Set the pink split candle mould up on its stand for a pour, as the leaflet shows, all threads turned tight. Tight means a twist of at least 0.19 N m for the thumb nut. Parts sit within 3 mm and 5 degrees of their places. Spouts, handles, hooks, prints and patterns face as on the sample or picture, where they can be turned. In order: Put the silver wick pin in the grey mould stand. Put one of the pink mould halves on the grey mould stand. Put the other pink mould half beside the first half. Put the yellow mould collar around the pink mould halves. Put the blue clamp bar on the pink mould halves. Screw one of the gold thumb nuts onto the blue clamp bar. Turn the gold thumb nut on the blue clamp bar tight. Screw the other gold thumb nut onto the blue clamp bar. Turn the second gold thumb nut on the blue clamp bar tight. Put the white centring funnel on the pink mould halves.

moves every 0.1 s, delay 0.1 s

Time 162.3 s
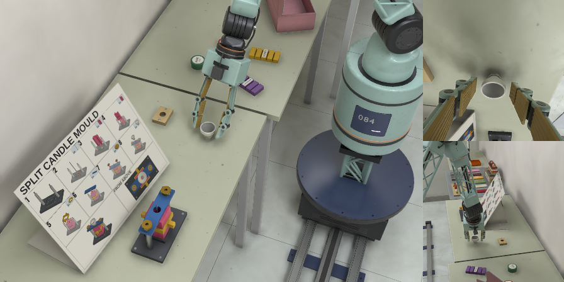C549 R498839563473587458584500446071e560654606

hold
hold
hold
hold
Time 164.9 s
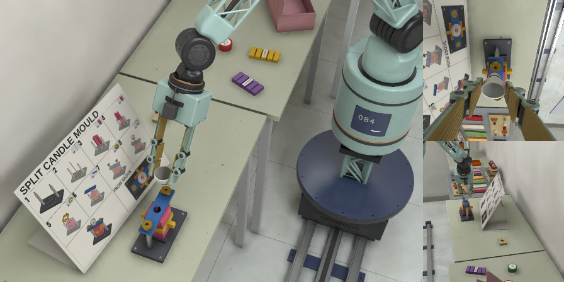C549 R465797480475588460584500446047e569658568

R491511476
R497520492
R501517500
hold
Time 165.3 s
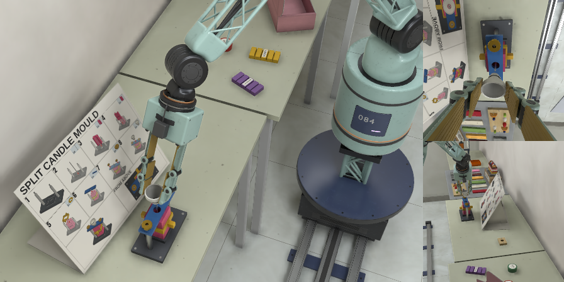C549 R463802473474587459584500446047e566663564

hold
hold
hold
hold
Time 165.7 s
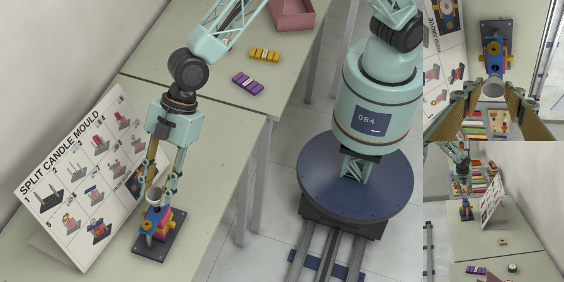C549 R463803473474587458584500446047e566663564

R500501500
R500503501
R500505501
R500506500
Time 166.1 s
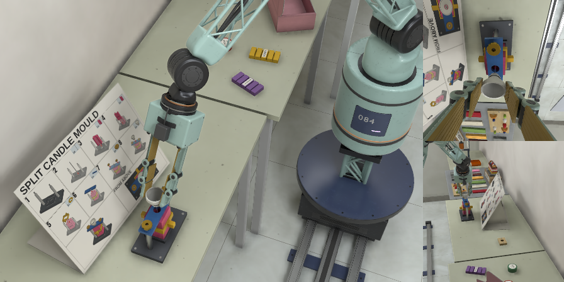C549 R463804474474587458584500446047e565663564

R500505500
R500505500
R500505500
R500505500
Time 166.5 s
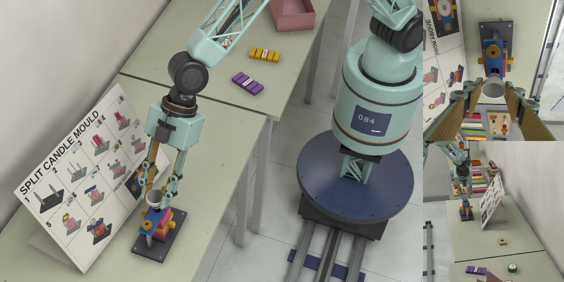C549 R463806473474587458584500446047e564664563

R500505500
R500505500
R500505500
R500505500
